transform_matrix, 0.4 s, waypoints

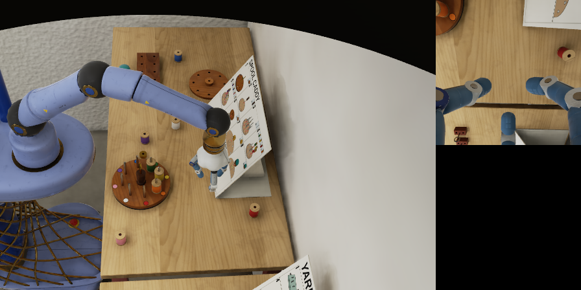R 598 -184 229, 1 0 -100, 89 -45 0, 45, tips 0 -30 146, 27 16 147, -27 15 147. Base. Camera 464 -1084 1512, 10 62 -78, 99 -7 7
matrix: 0.446 0.895 0.005 0.598 0.895 -0.446 0.003 -0.184 0.005 0.004 -1.000 0.229; gripper: 0.045; thumb: 0.000 -0.030 0.146; index: 0.027 0.016 0.147; middle: -0.027 0.015 0.147
base: 0.000 0.000 0.000

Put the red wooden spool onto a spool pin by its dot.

matrix: 0.446 0.895 0.006 0.598 0.895 -0.446 0.000 -0.181 0.003 0.005 -1.000 0.229; middle: -0.027 0.016 0.146
base: 0.002 -0.012 0.002
